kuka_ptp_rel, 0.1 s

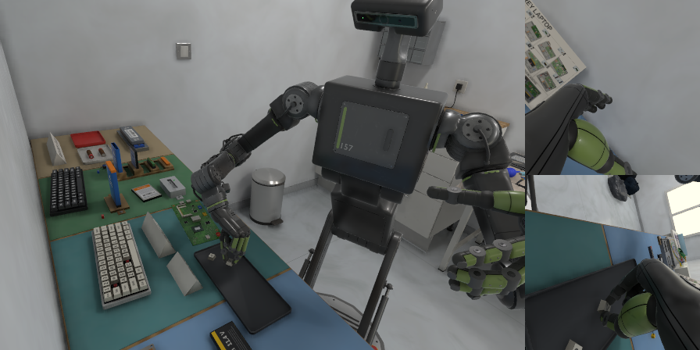R joints -1 45 -9 115 80 -73 -89, 367 -217 34, 38 11 -92, -22 97 2, 3, tips 14 33 125, 16 58 126, 7 44 71, -10 40 62, -21 39 56. L joints 39 30 7 118 -120 79 -94, 524 200 433, 33 -93 -17, -92 -35 14, 96, tips 15 12 123, 21 -106 124, 4 -106 125, -13 -107 122, -28 -104 102. Torso joints 450. Base. Camera 895 165 633, -77 -45 -46, -54 84 8

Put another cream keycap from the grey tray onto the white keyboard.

R: PTP_REL {A1 -0.65, A2 -0.36, A3 1.79, A4 0.62, A5 -3.44, A6 2.19, A7 6.39}
R: GRIP(0.0)
R: SET_middle({middle_x 0.0, middle_y 0.1, middle_z -1.7})
R: SET_ring({ring_x 0.1, ring_y 0.9, ring_z -0.5})
R: SET_little({little_x 0.0, little_y 1.0, little_z -0.2})
